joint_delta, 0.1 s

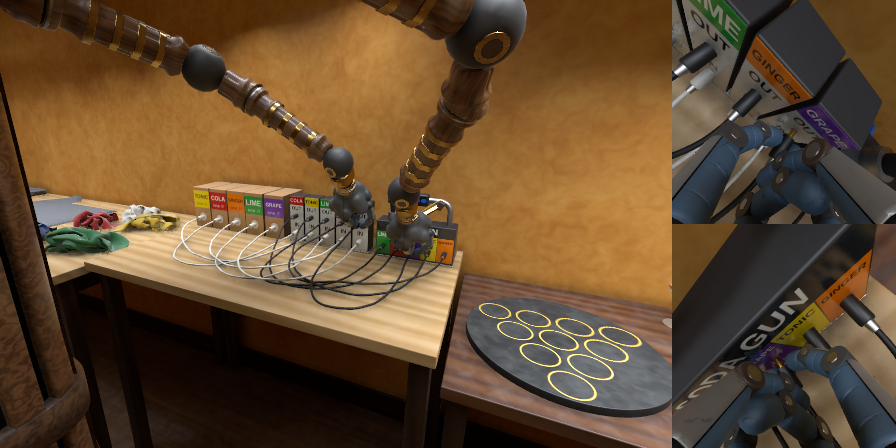R joints 54 79 -135 85 15 -27 -85, 788 -419 46, 64 1 -77, -77 -1 -64, 0, tips 0 22 144, 15 1 177, 0 -24 104, -14 1 178. L joints -16 77 -122 60 48 -58 -73, 781 -236 111, 63 2 -77, 77 2 63, 0, tips 0 -23 144, 15 -1 178, 0 24 102, -15 -1 178. Torso joints 524. Base. Camera -224 -607 429, 87 39 -29, 41 -91 1

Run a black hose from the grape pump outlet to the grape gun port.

R494500499491505506500500t500506492i482499489m500499508r518499489 L498497502489502505492500t500492489i483500489m500501509r517501490 B500500500
